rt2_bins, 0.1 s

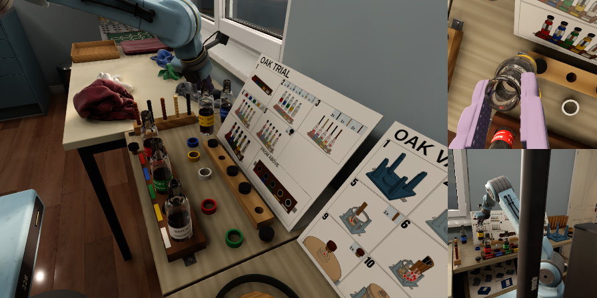R 684 153 214, 43 26 -87, 51 -86 0, 25. Base. Camera 460 -444 477, 33 73 -60, 91 -41 1

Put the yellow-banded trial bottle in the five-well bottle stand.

0 120 111 128 128 128 128 255 128 128 128
